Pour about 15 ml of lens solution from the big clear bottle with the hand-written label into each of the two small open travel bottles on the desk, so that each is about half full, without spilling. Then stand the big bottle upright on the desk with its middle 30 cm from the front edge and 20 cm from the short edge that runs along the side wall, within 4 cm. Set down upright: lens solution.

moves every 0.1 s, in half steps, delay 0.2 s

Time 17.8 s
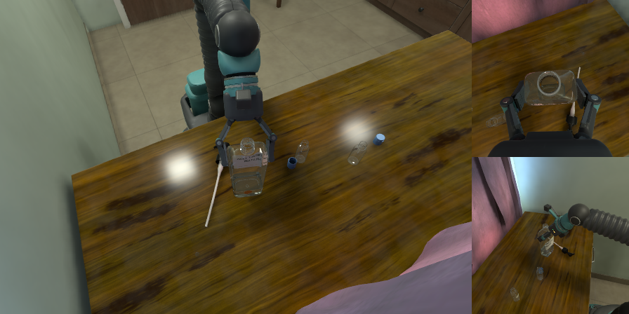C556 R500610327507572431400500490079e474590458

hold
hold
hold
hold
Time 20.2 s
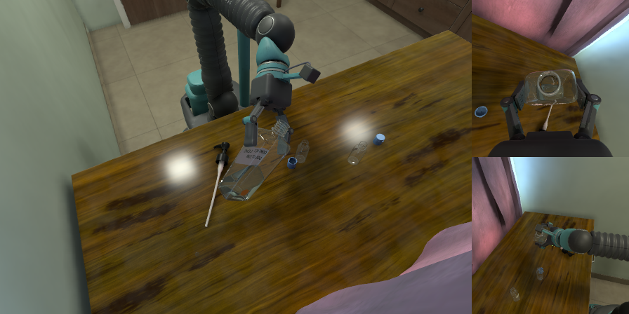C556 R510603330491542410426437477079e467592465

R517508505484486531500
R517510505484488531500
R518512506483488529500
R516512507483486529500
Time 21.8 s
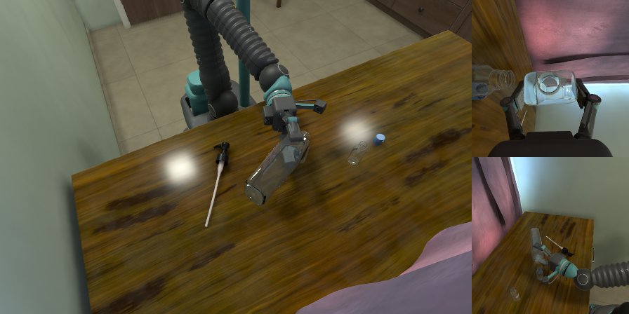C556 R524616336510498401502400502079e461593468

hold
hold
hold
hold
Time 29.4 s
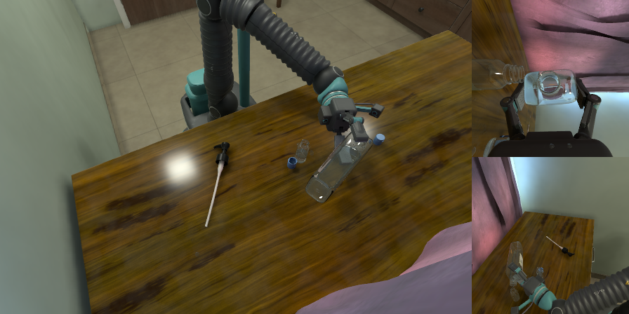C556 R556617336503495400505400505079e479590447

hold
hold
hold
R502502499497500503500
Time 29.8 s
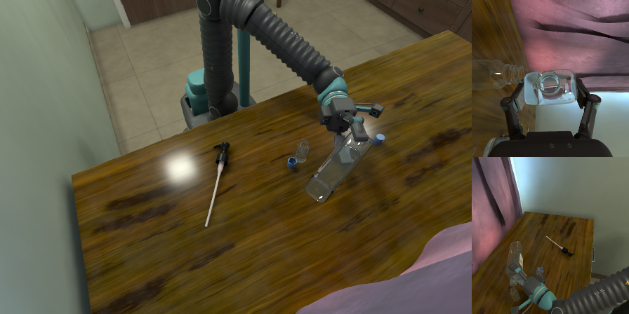C556 R556617336503495400505400505079e479590447

R506504498495500504500
R507506497495500504500
R506506498495500504500
R503506500495500504500
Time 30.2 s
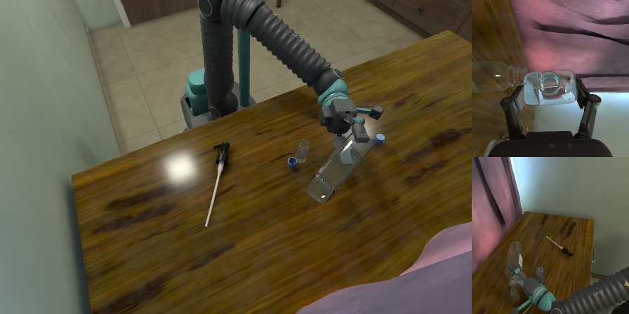C556 R557618336504494400507400507079e480590446

R503504500495500504500
R502502499495500504500
R500500500495500504500
R498498501495500504500
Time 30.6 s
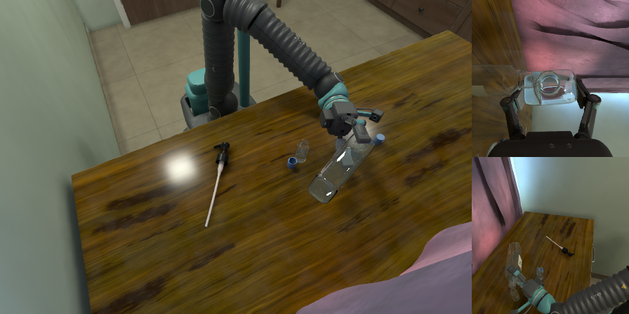C556 R558619336504491400509401509079e481590445

R501496502495500504500
R500496500495500504500
R501496502495500504500
R500498500495500504500
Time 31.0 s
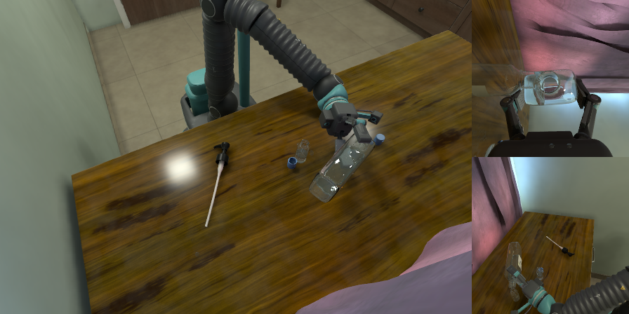C556 R558619336504488401512402513079e482590445

R501498502497500505500
R500496500497500505500
R501496502497500503500
R500498500497500503500
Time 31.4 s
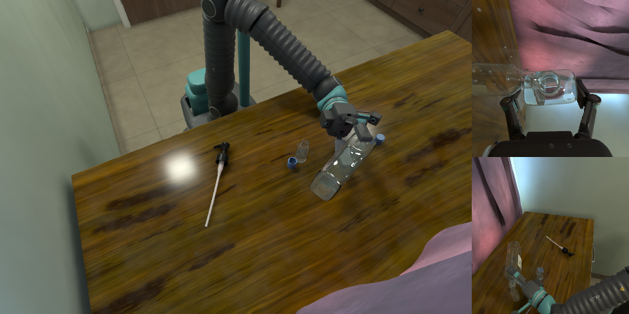C556 R558618336505485401515402516079e482590444

R500498500
hold
hold
hold
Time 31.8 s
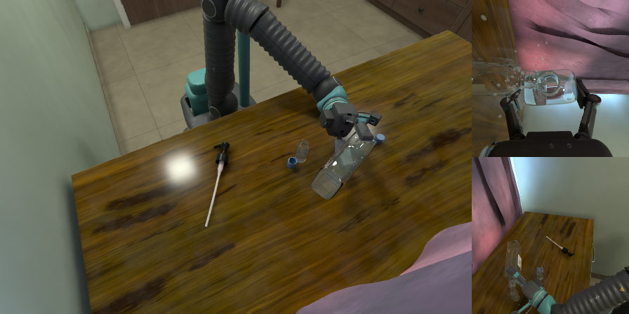C556 R558618336505483401516403517079e482590444

hold
hold
hold
R500502500503500495500
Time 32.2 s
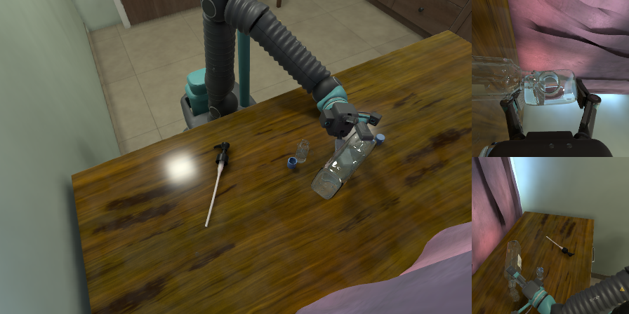C556 R558618336505483401516403517079e482590444

R499504498508500491500
R496502498512500490500
R496502498512500490500
hold
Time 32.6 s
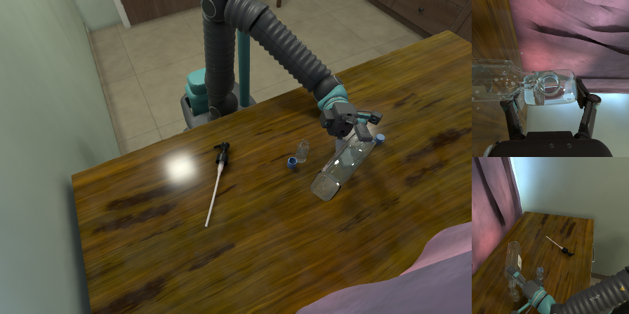C556 R558619336504487401512402513079e482590444

hold
hold
R499486498
R496472498502502499500
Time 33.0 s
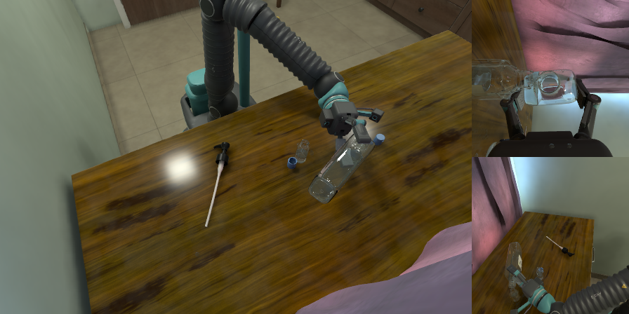C556 R557619336504491400509401509079e481590445

R488458494503502495500
R478450489502504490500
R462446482505506483500
R451452478508510475500
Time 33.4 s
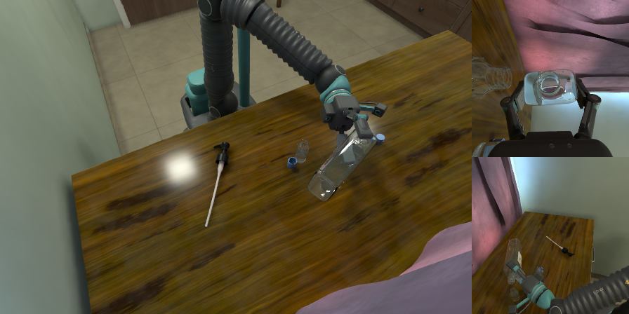C556 R556613335502493400506400507079e479590446

R444462476512512470500
R444470476512514467500
R443474474512514467500
R445480473513514469500
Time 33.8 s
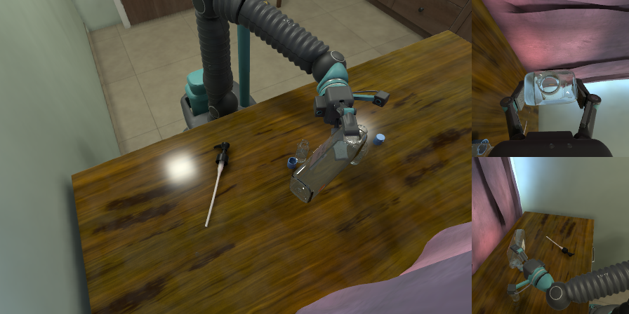C556 R546604330495500400488401500079e476590449

R446484474513514469500
R447488476510514468500
R446490474510514468500
R444490476513514469500
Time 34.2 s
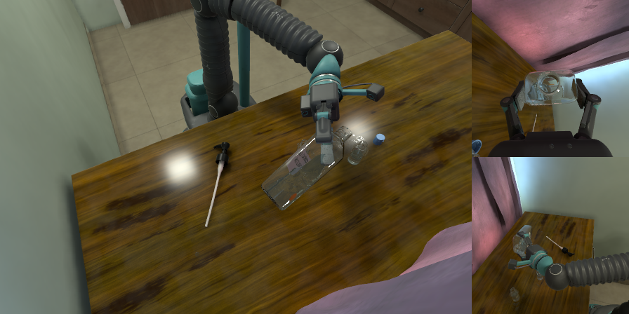C556 R536600325487511401467406494079e475590450

R444492476513514469500
R446494474512514470500
R446496474510514468500
R444494476512514467500
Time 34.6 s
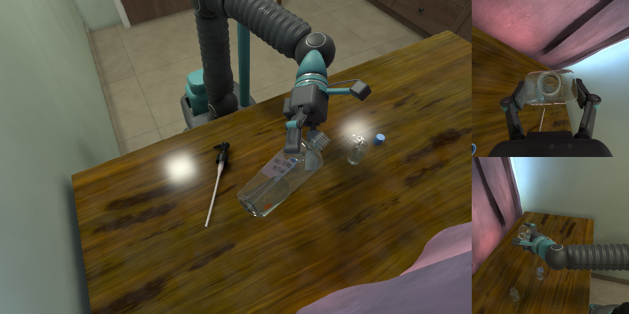C556 R524598320482524405446417490079e475590450

R444496476513514469500
R446498474512514470500
R445498473510514468500
R443498474512514467500
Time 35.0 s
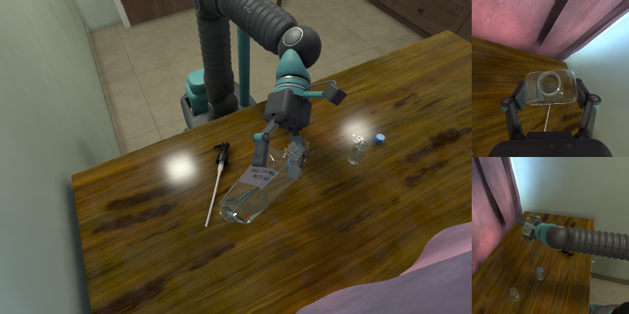C556 R511597313479539410425435489079e476590449

R442500472513514469500
R442502472512514470500
R440504474512514470500
R439504472512514470500
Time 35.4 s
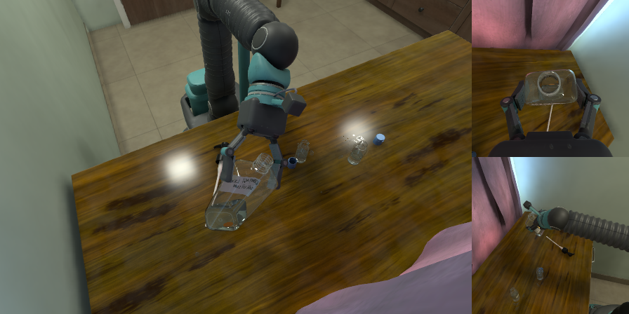C556 R499597308482552417411456492079e477590445

R438506471512514470500
R434508469510514468500
R430512467510514468500
R427516464512512470500
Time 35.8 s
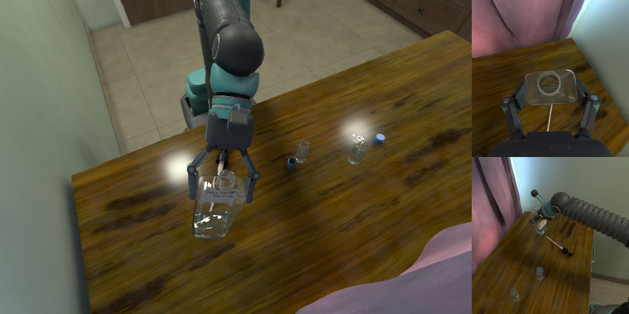C556 R487599301487563423402478498079e478590438

R427522464511510476500
R431526468506508482500
R446528474502506490500
R462530482
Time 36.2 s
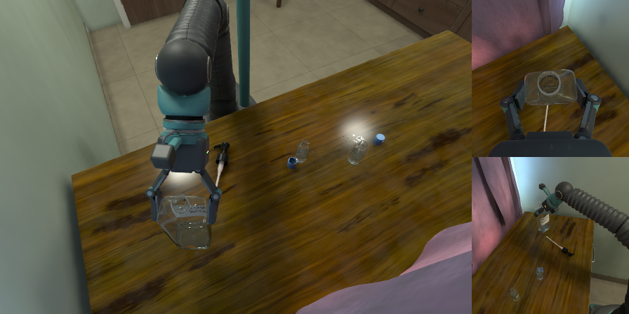C556 R472603294495571430400498505079e476592427

R478530489
R488526494
R494514499
R498506501
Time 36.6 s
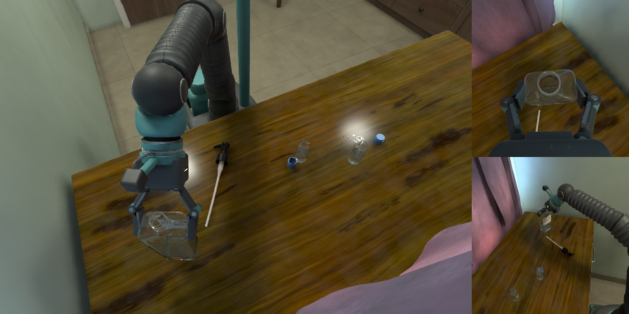C556 R464609290495571430400501507079e474593424

hold
hold
R500500500500500500500
hold
